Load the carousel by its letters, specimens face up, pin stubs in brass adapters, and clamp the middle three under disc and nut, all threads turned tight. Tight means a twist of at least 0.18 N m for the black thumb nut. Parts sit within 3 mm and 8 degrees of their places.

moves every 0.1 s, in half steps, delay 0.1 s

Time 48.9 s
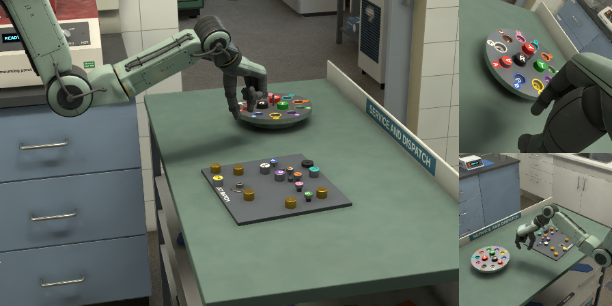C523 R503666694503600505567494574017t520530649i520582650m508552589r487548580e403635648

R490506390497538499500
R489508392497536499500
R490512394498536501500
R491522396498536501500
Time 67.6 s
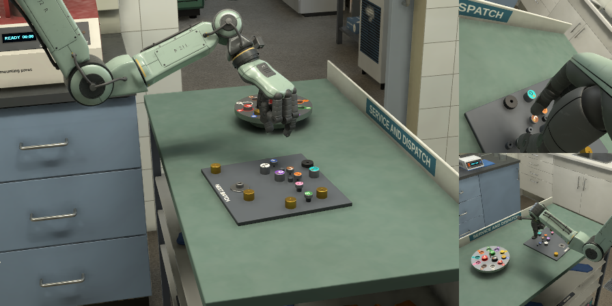C523 R523666663503600497571496429017t520531649i520581650m508552589r487548579e418630656

R499512436499536498500
R500516438500534500500
R499522441498534501500
R500530452498534501500
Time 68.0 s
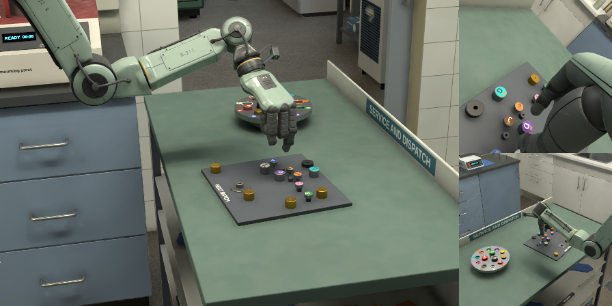C523 R523670649503600496549495413017t520531649i520581650m508552589r487548579e421629654

R499534465498532501500
R500530481498520501500
R500526493500506500500
R499516498
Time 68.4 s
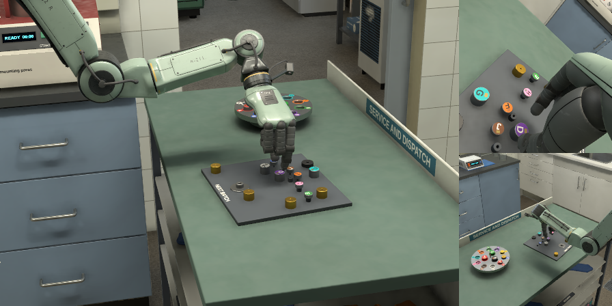C523 R523676644501600495535495406017t520531649i520581650m508552589r487548579e424628654

hold
hold
hold
R501510502
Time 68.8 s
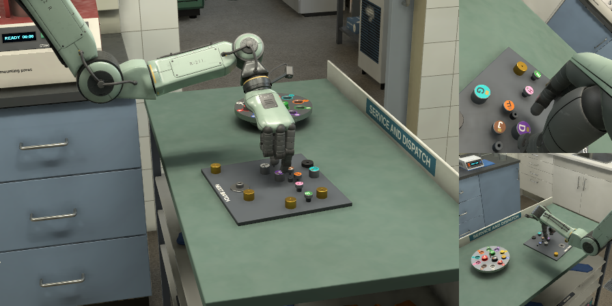C523 R523678644501600495535495406017t520531649i520581650m508552589r487548579e424628654

R501520502
R500522500
R500516500
R500512500
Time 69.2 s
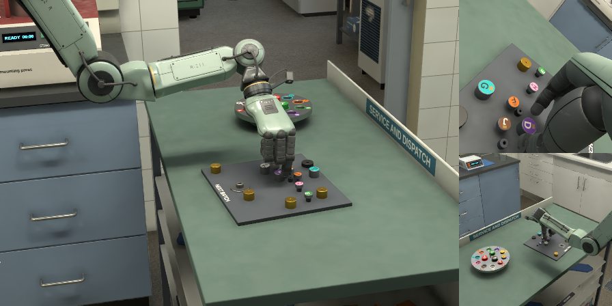C523 R523681644501600495535495406017t520531649i520581650m508552589r487548579e424628654

R500508500
hold
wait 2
Rt499504500i500496500
Rt500506500i501495500
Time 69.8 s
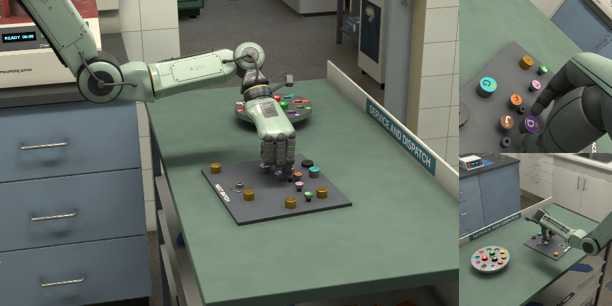C523 R523683644501600495535495407017t520531649i520581650m508552589r487548579e424628654

Ri501495500
Rt500505500i500495500
Rt500502500i500495500
Rt500504499i500496499
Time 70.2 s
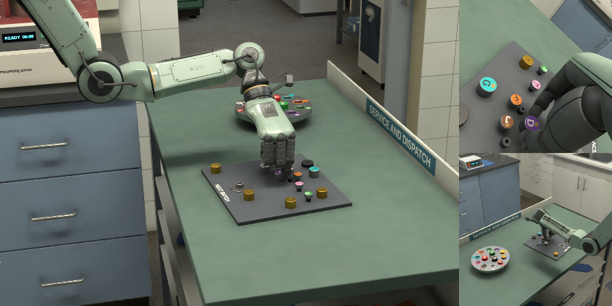C523 R523683644502600495535495407009t520536649i521576651m508552589r487548579e424628654

Rt501509497i502492497m500500497r500500497
Rt501514496i502488496m500500496r500500496
R500490500t501513496
R500470500i502488497m500500496r500500497
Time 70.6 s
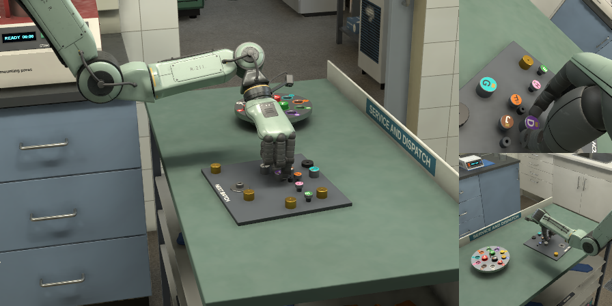C523 R523683644501600495535495407007t520537649i521575650m508552586r487548576e424628654

R503450515500492500500m500500496r500500497
R505440540500480500500i502487496m500500496r500500497
R508446564500472500500m500500496r500501497
R512460583500468500500m500500496r500501497
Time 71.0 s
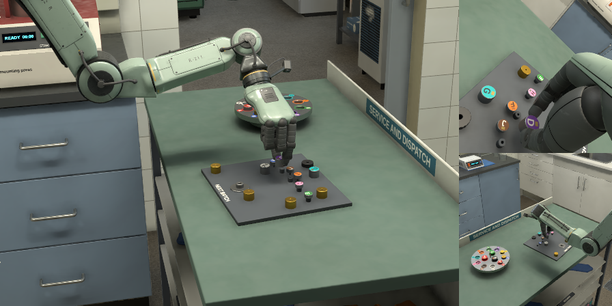C523 R524672650502600496544495411007t520538648i522575650m508553581r487549573e423628656

R514474594500468500500
R515484596500468500500m500501497r500501497
R515490596500468500500
R515494596502468499500
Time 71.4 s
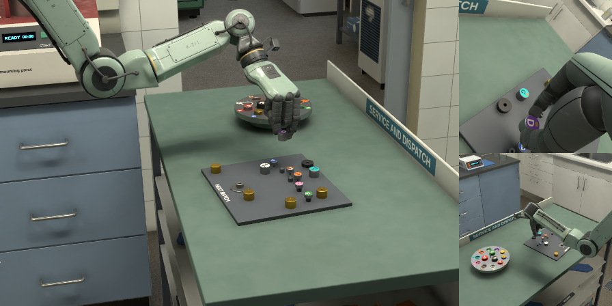C523 R527666671503600495565495424007t520537648i522575650m508553577r487550569e424627662

R515498596502468499500m500501499r499502499
R515498596502468499500
R514498598502468499500
R513502597503468501500
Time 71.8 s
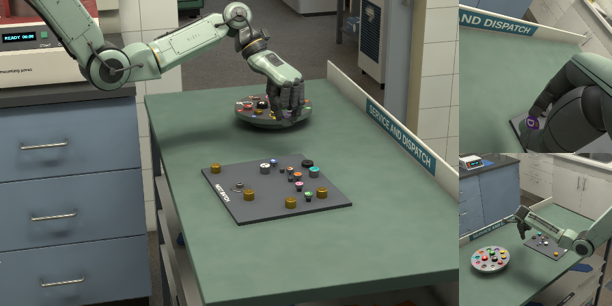C523 R530666692504600496582494443008t520537648i521575650m508554576r486552567e426624669

R515502596503468501500
R515502596502468499500
R515502596502468499500
R514504594502468499500
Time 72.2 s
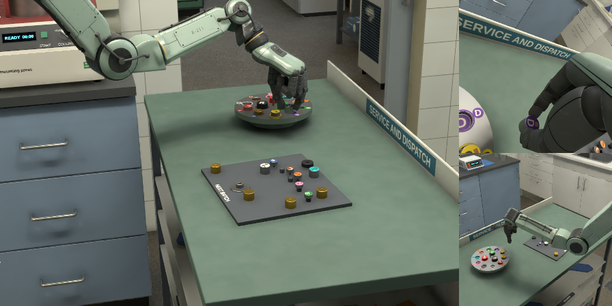C523 R533666714505600498593495464008t520537648i521575650m508554576r486552567e430620676

R512512576502476499500
R507522548
R503522522
R501510504502500499500
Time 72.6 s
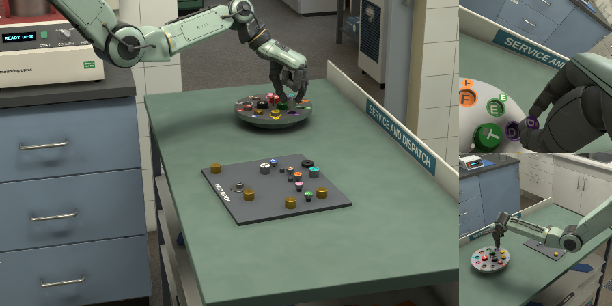C523 R535670729505600498597495478008t520537648i521575650m508554576r486552567e432616681

hold
hold
hold
R500508500
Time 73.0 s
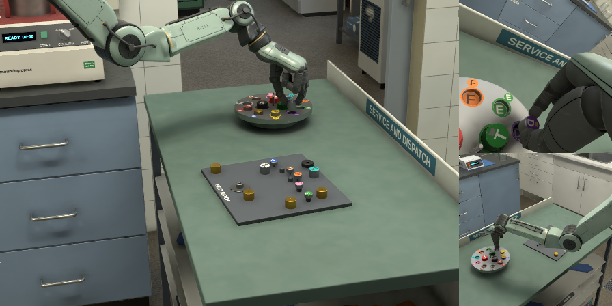C523 R535670729505600499597494478008t520537648i521575650m508554576r486552567e432616681

R500512500
R500514500
R500512500
R500512500
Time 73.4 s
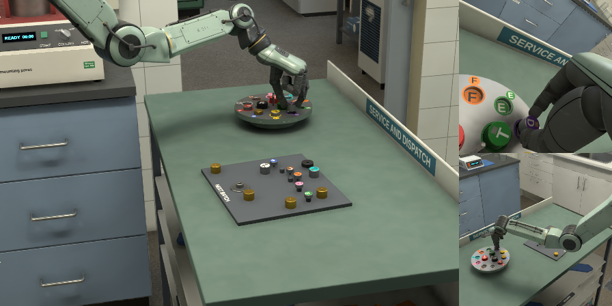C523 R535673729505600499597495478008t520537648i521575650m508554576r486552567e432616681

R500510500
R500506500
R500502500
hold
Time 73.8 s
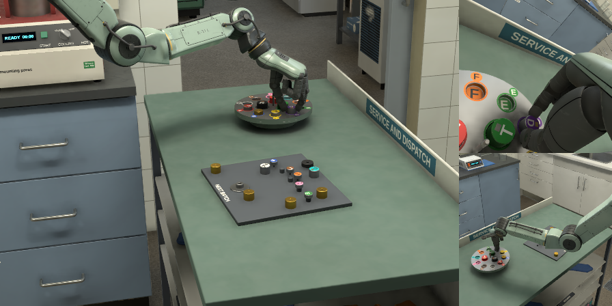C523 R535675729505600499597494478008t520537648i521575650m508554576r486552567e432616681

hold
Rt501506499i501494499
Rt501500500i500499500
Rt500499500i500501500
hold
Rt500499500i500501500
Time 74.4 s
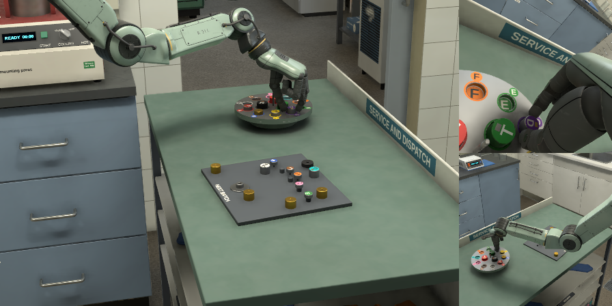C523 R535675729505600499597494478011t520536649i521576650m508554576r486552567e432616681

hold
Rt500496500i500504500
Rt500495499
Rt500497500
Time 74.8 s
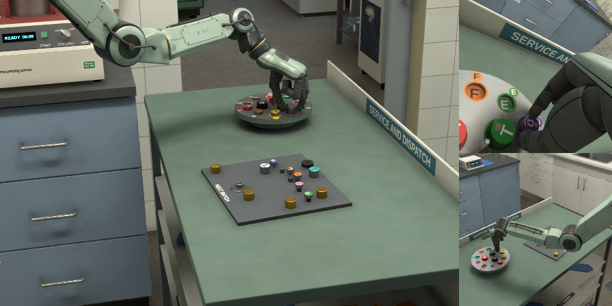C523 R535675729505600499597494478014t520533649i521579650m508554576r486552567e432616681

Ri499501500m500499503r500499503
R500488500m500499507r500499506
R500468500m500500507r500499506
R489462483m500501505r501499506
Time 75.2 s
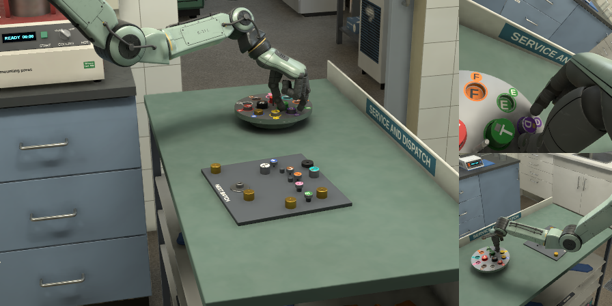C523 R535673729506600499597494478017t520531649i521581650m508553581r486551572e432616681

R468472454m499501504r501498505
R452484431501496502500i500501500r500498505
R448492421501488502500m500500503
R446498418498482501500m500500502
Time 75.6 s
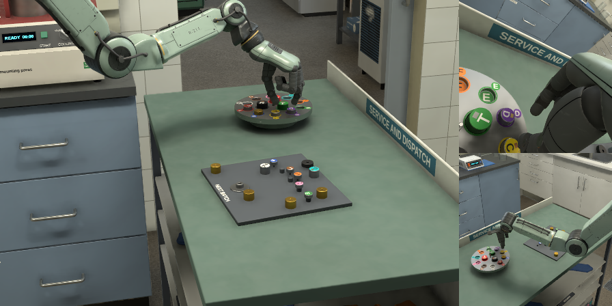C523 R528667718506600500598495480017t520531649i521581650m508554585r486549578e422625670

R444500417498478501500m500500502r500500501
R444500417498478501500m500499502
R442500416498478501500
R442502416501478502500
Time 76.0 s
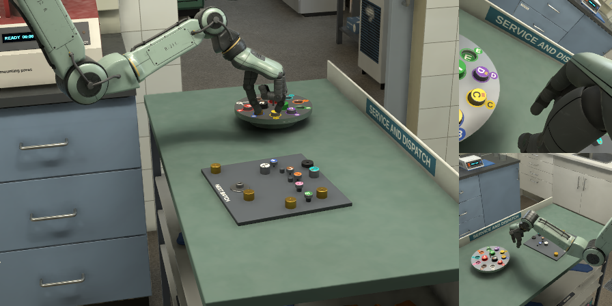C523 R515667700506600500600494496017t520531649i521582650m508553588r486549580e406634656

R444502415501480502500m500499501
R444502415498480501500
R444504417498478501500
R444508417498478501500
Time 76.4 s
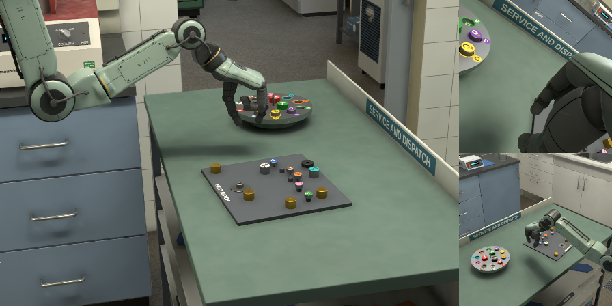C523 R503667681505600501599494513017t520531649i521582650m508552589r486549580e390637646

R445510419498480501500
R446516421498480501500
R450526423499480503500
R458536436501482502500
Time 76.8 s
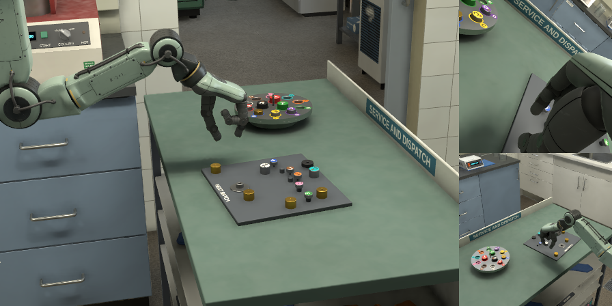C523 R491670663505600501596495529017t520531649i521582650m508552589r486549580e376638643

R477544465
R493540490498498501500
R500520500
hold
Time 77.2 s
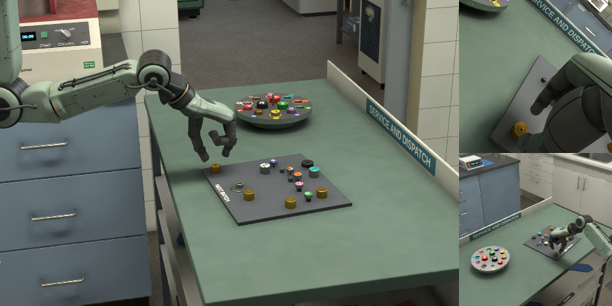C523 R486678657505600502594495535017t520531649i521582650m508552589r486549580e372637644

hold
R498510501
R500520500
R500522500
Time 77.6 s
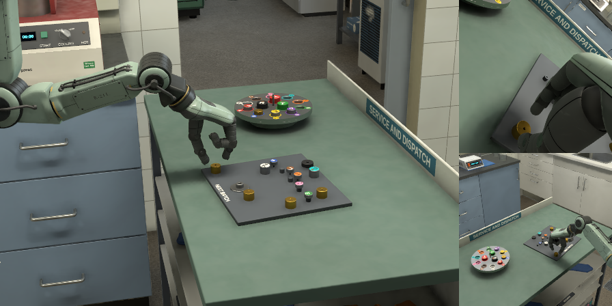C523 R486679657504600502594495535017t520531649i521582650m508552589r486549580e372637644

R500518500
R500512500
R500508500
R500504500
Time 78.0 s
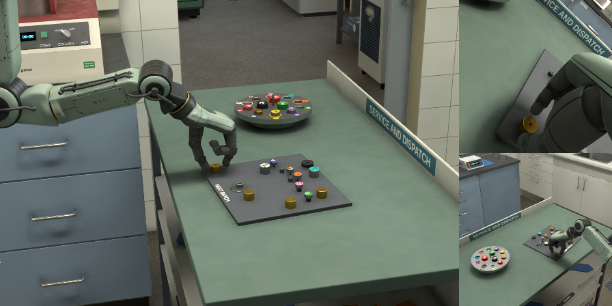C523 R486683657504600502594495535017t520531649i521582650m508552589r486549580e372637644

hold
hold
Rt500503500i500495500
Rt500505500i500494500
Ri500494500
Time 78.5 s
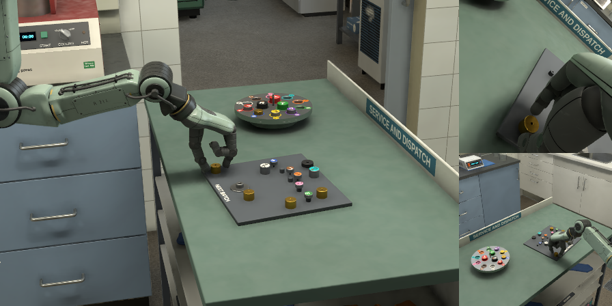C523 R486683657504600502594495535015t520532649i521581650m508552589r486549580e372637644

Rt500504500i501494500
Rt499499500i500496500
Rt500504499i501494498r500500499
Rt500509498i501491497m500500497r500500496
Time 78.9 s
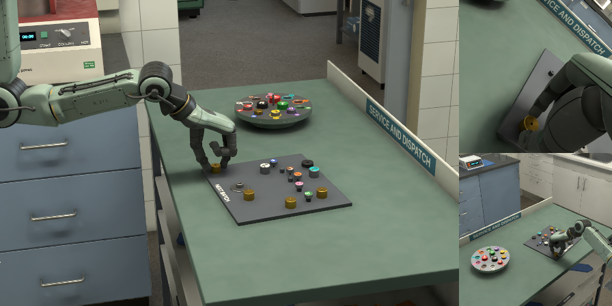C523 R486683657505600502594495535010t520534649i521575651m508552589r486549580e372637644

Rt501514496i502488496m500500496
R500490500r500500496
R501468502t502514496i502488496m500500496r500500497
R509448513t501513497m500500496r500500497
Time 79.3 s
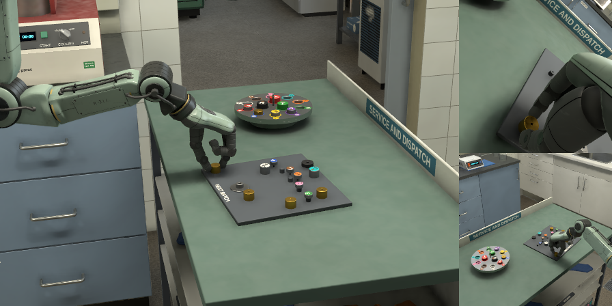C523 R486682657504600502594495535007t520536648i521574650m508552586r486549575e372637644

R522434533m500500496r500501497
R538436554500498500500m500500496r500501497
R549452568500496500500
R555468576500494500500m500500496r500501497
